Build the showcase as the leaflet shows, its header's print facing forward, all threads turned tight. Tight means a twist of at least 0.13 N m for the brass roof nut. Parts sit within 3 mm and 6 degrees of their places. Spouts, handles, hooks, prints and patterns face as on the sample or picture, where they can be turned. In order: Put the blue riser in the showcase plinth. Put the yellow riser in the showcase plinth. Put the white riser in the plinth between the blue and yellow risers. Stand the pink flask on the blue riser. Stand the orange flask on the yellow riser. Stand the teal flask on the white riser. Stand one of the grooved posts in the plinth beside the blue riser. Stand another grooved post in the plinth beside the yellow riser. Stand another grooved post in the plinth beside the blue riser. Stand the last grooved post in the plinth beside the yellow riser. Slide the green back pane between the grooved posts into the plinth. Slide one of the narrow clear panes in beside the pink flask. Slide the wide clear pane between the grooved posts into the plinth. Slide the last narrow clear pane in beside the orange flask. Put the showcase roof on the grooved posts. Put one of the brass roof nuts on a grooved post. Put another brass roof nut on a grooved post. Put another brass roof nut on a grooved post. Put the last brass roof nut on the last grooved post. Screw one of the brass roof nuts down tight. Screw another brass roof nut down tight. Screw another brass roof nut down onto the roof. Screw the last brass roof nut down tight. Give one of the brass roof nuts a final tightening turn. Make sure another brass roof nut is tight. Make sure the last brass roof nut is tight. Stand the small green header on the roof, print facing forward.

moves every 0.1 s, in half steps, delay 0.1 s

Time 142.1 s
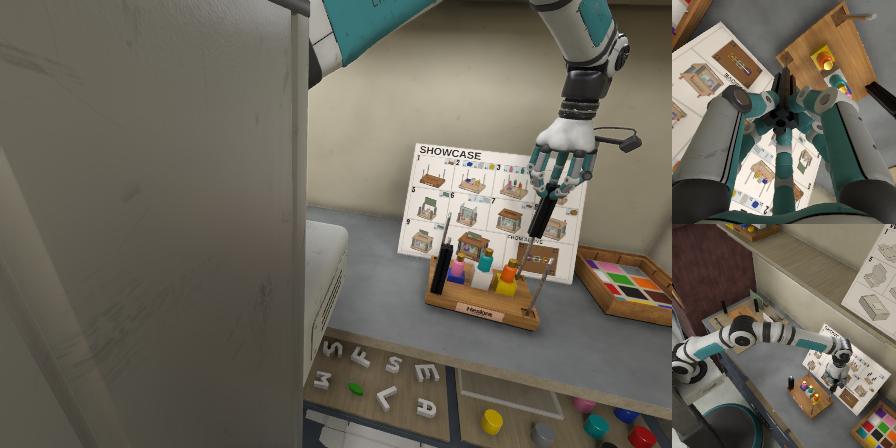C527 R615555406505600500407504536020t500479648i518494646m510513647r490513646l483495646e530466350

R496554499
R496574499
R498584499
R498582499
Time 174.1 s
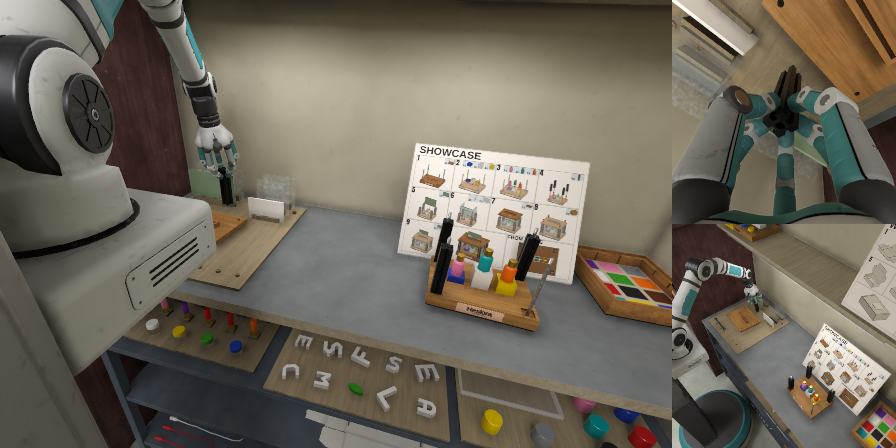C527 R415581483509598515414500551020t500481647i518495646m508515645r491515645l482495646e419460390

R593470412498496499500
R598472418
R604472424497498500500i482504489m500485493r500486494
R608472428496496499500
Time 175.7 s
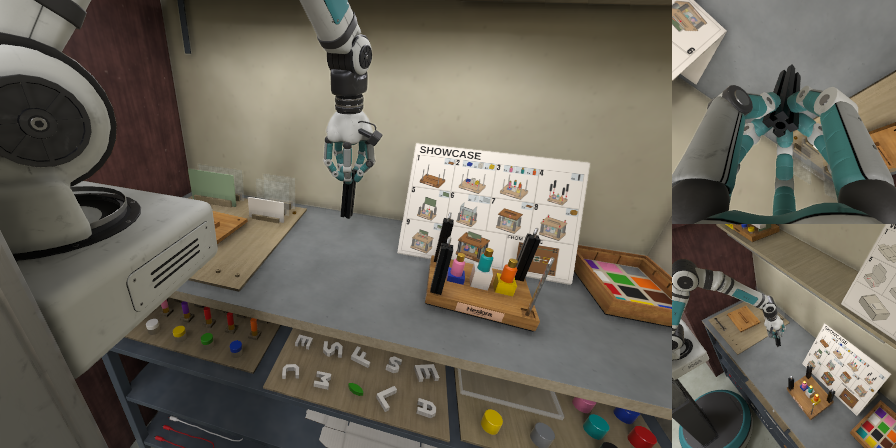C527 R511559427508599513409502542021t500480647i518494646m510515646r490515645l482495646e455437354

R616474445498498499500
R616476445498498499500
R616476445498496499500
R614478441
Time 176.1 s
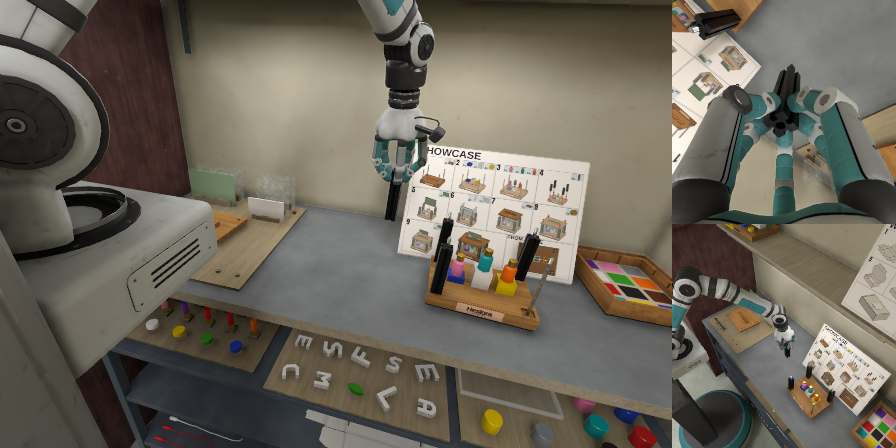C527 R537554415508599512408503540021t500480647i518494646m510515646r490515645l482495646e464440351

R612478440498498499500i481504488m500487494l519502489
R611478437500498497500
R610478436500496497500
R608480432
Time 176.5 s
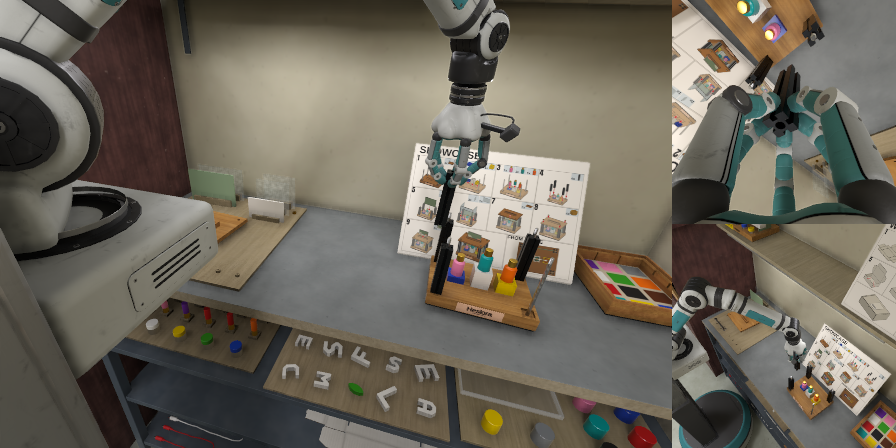C527 R562550403508599512408503538021t500480647i518494646m511515646r489515645l482494646e476446348

R606482428498498499500
R604484424498498499500t500517491i481503489m500487495r499488496l519501490
R601486425498498499500
R594490427500498497500
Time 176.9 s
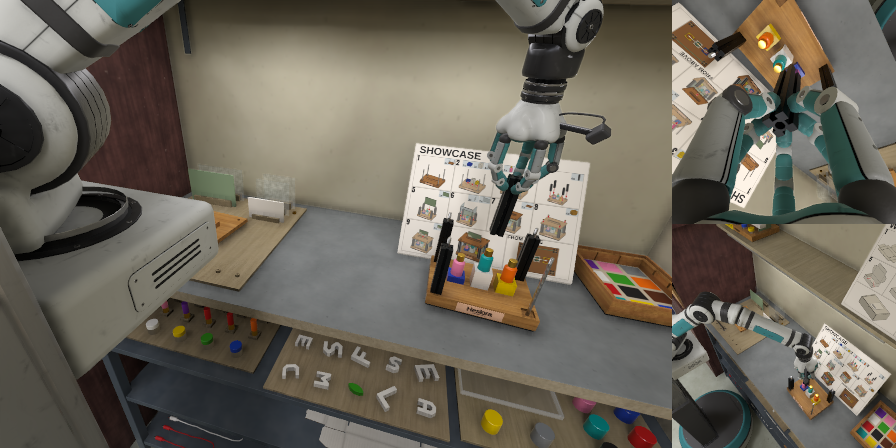C527 R586546387508599511407503536021t500480647i518494646m511515646r489515646l482494646e490456344

R583494436500498497500
R553502457500498497500
R524510480
R506508495
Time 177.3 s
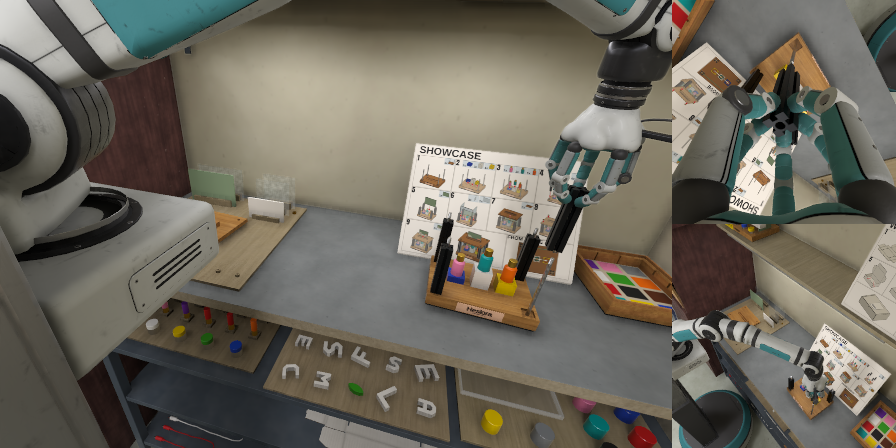C527 R604546374508599511406504534022t500480647i518494646m511515646r489515646l482494646e501469340

hold
Rt500517490i480502489m500488495l520501489
hold
hold
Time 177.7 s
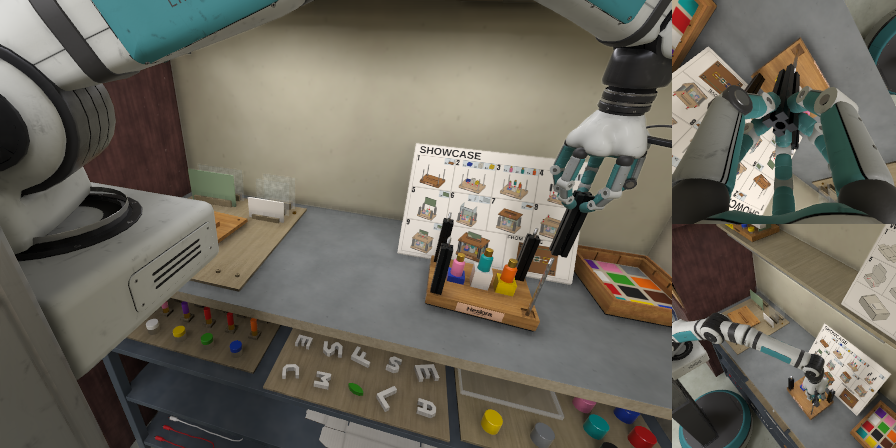C527 R605548374509599511406505534022t500480647i517494646m511515646r488515646l482494646e502471340

Ri481501490r501489495l519501489
R493496500
R490496500
hold
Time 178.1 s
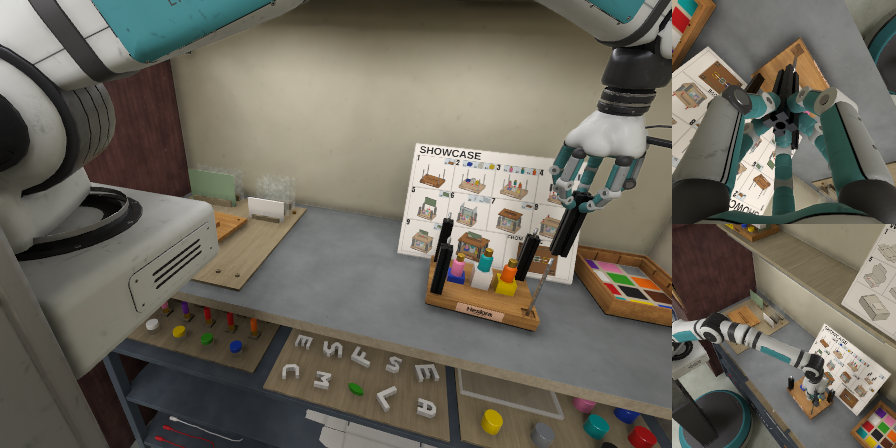C527 R605548374509599511406505534022t500480647i517494646m511515646r488515646l482494646e502470340

hold
hold
hold
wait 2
R500502500497498505500
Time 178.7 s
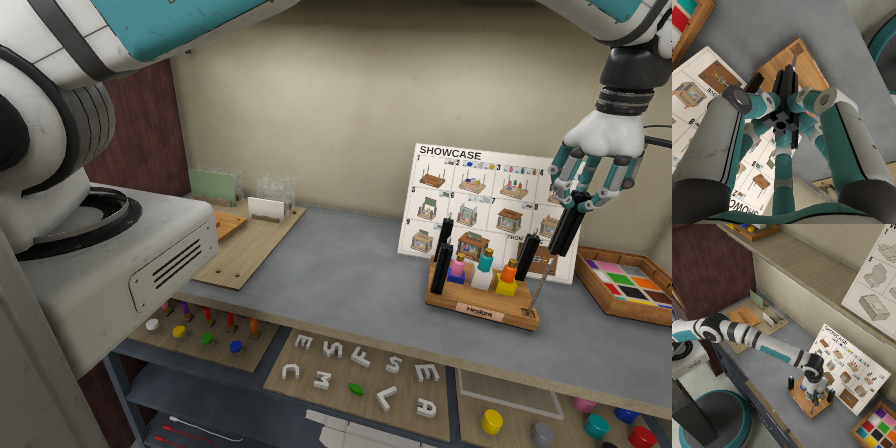C527 R604548374509599511406505534022t500480647i517494646m511515646r488515646l482494646e501470340

R499508502491498509500
R499512502
R497510500499500502500
R497510498
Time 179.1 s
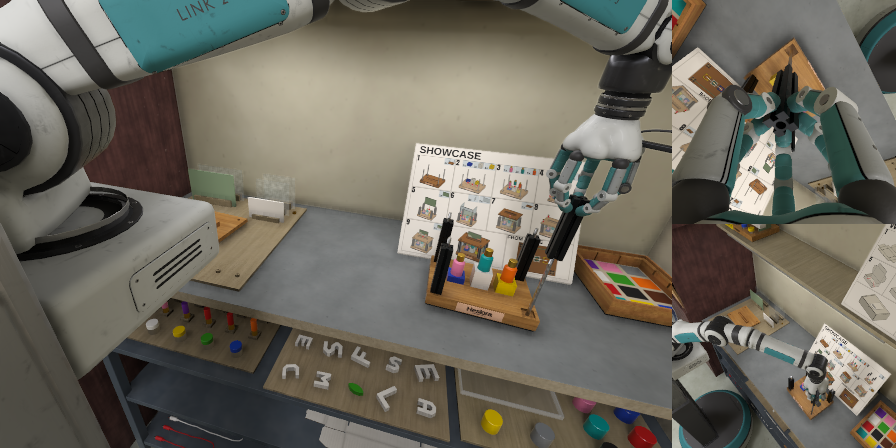C527 R605550375505600507406502533022t500480647i517494646m511515646r488515646l482494646e504475342

R497514498i481500490
R497518498
R497518498
R497510498
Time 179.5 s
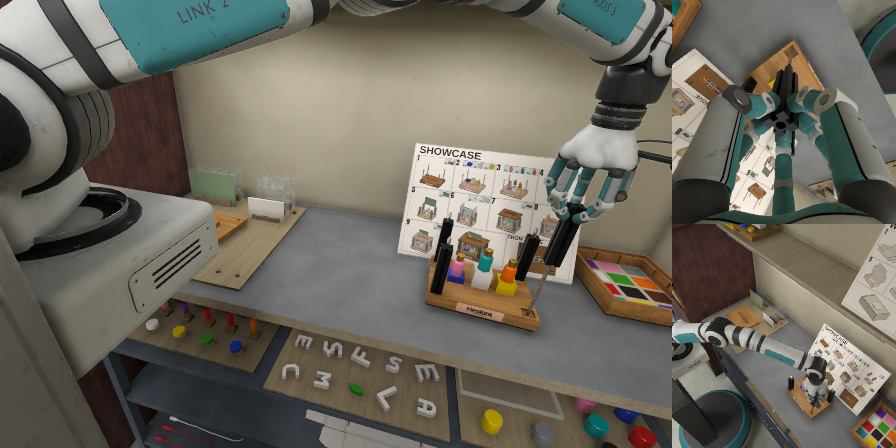C527 R604554374505600507406502533022t500480647i517494646m511515646r488515646l482494646e504476342

hold
hold
hold
R497510500
R497528500
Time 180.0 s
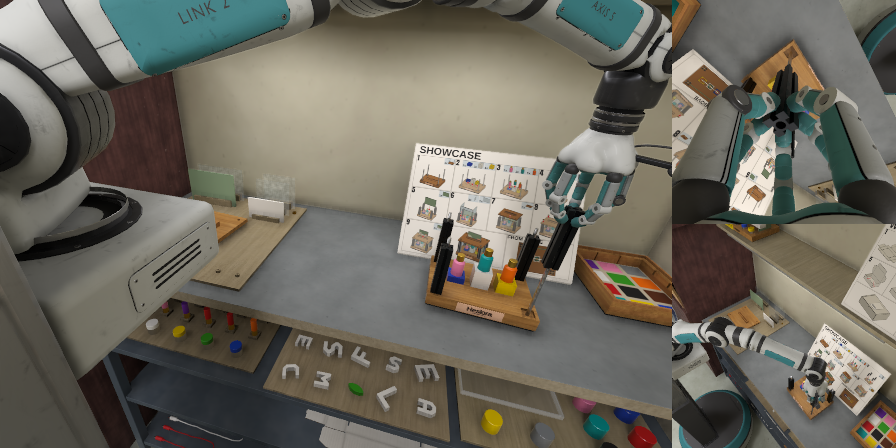C527 R604555374505600507406502533022t500480647i517494646m511515646r488515646l482494646e504477342

R497554498
R497572498500500500500
R497584498
R498584499
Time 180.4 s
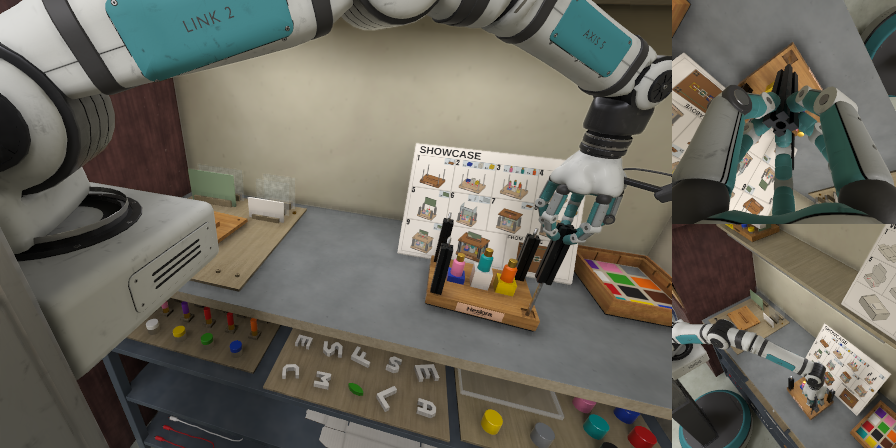C527 R604566374504600507406502533022t500480647i517494646m511515646r488515646l482494646e506480343

R498572499
R497554498t500518490m499489496r502489495l519500490
R497534498
R497518498
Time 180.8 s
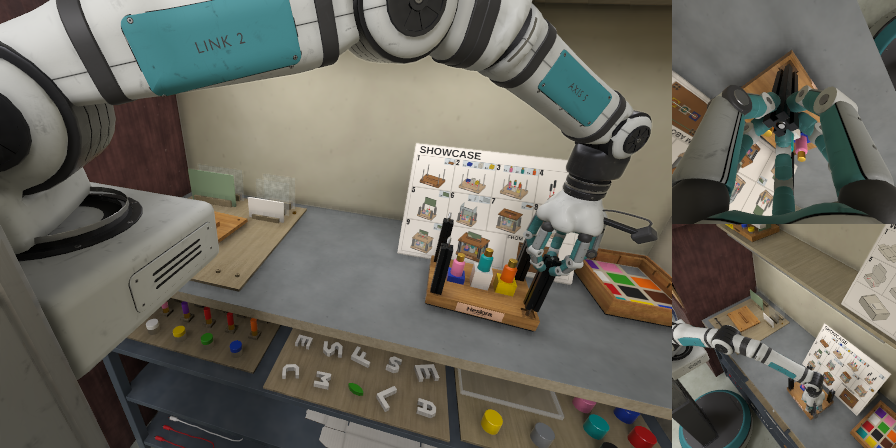C527 R605583374504600507406502533022t500480647i517494646m512515646r488515646l482494646e509488343

R498508499
R498506499
hold
hold
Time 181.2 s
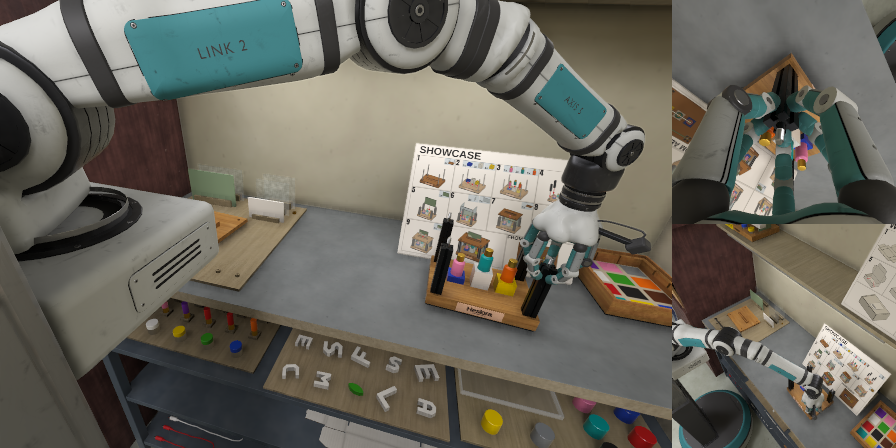C527 R604586374504600507406502533022t500480647i517494646m512515647r488515646l482493646e509490343

hold
R497498498t500509495i491500495m499494497r501494497l510500495
Rt500499500i499500500m500499500r500499500l501500500
Ri501500500m500501500r499500500l499500500
Rm501501500r499501500
R498498499t500500499
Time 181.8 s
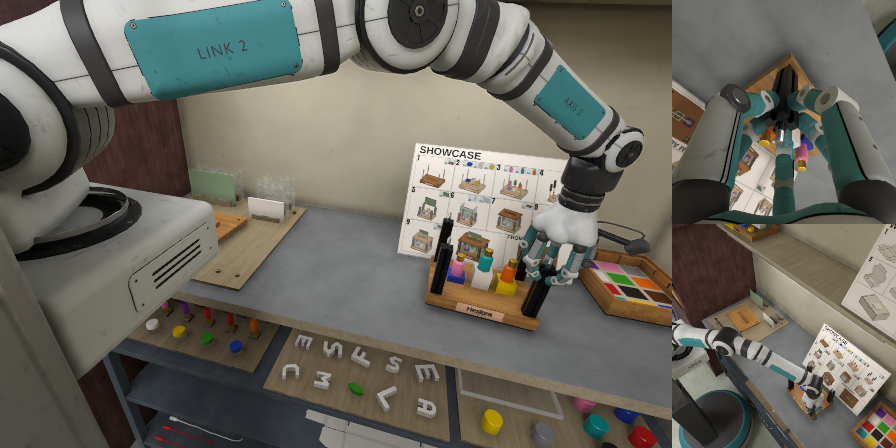C527 R604586374504600507406502533025t500478647i519494647m512517647r488516647l480493647e509490343

Rt500499500i501499500m502501500r499501500l499499500
Rt500495500i505498500m504504500r497504500l496498500
Rt500495500i506497500m505505500r496505500l494498500
Rt500497500i504499500m503503500r497504500l496499500
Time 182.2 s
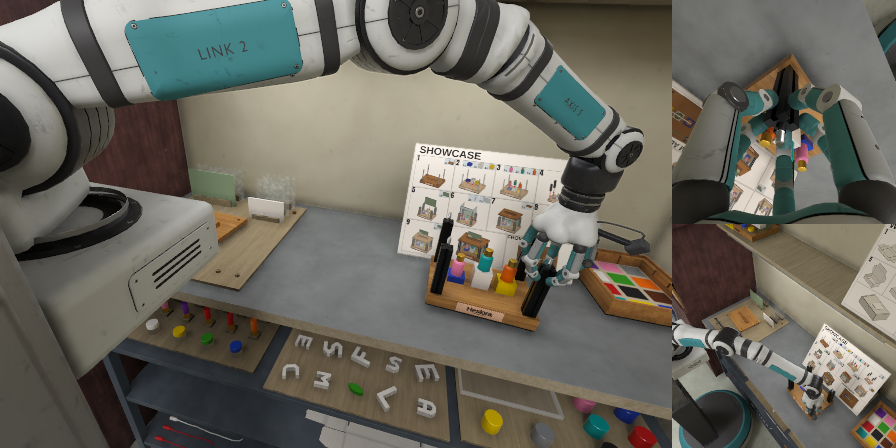C527 R605587374504600507406502533031t500475647i522493646m514519647r486519646l478492647e509490343

Rm501501500r499501500
hold
Rm499500500
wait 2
R496482499
R497464498
